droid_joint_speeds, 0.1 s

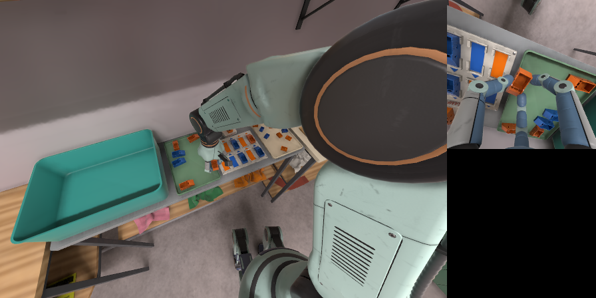R joints -33 15 112 -9 44 -62, 349 232 50, 0 0 -100, -18 98 0, 32, tips 0 -24 147, 21 12 146, -21 12 146. Torso joints 174. Camera 50 206 592, 56 -3 -83, -6 -100 0

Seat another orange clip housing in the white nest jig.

[0.27, -0.10, 0.16, 0.03, -0.08, -0.74, 0.88, 0.000, 0.000, 0.000, 0.000, 0.000, 0.000, 0.000, 0.000, 0.000, 0.000]
